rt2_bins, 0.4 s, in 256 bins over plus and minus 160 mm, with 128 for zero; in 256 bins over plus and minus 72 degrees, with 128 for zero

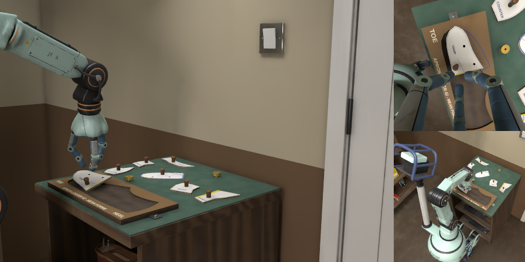R 312 69 86, 8 19 -98, 70 -71 -8, 22, tips 0 -19 147, 16 10 146, -16 10 147. Base. Camera -320 -1043 414, 67 72 -19, 73 -68 0

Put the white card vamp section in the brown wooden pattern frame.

0 114 135 123 142 122 58 216 128 128 128 128 128 128 128 128 128 128 128 128
